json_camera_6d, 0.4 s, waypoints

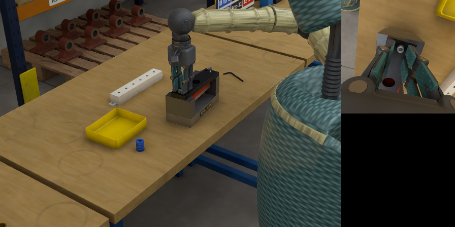R 40 -96 1934, 3 86 51, -81 -28 51, 24. Base. Camera 1051, -3 -86 -51
{"arm": {"position": [0.040, -0.096, 1.934], "rotation": [-0.584, 0.428, -0.690, -0.811, -0.278, 0.514], "gripper": 0.024}, "base": [0.000, 0.000, 0.000]}

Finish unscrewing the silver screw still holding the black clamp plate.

{"arm": {"position": [0.045, -0.093, 1.930], "rotation": [-0.909, 0.232, -0.346, -0.415, -0.452, 0.789], "gripper": 0.020}, "base": [0.000, 0.000, -0.001]}
